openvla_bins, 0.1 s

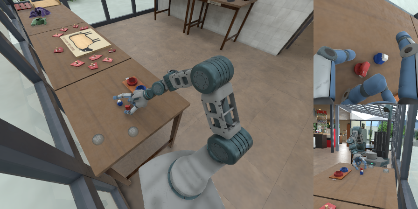R -176 8 771, -75 36 56, 8 -79 61, 67, tips 0 -43 158, 93 0 158, 0 43 157, 24 0 98. Base. Camera 651, 0 -61 -79

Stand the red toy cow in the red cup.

128 128 128 128 128 128 83 128 142 130 128 128 128 128 122 130 128 128 128 128 128 128
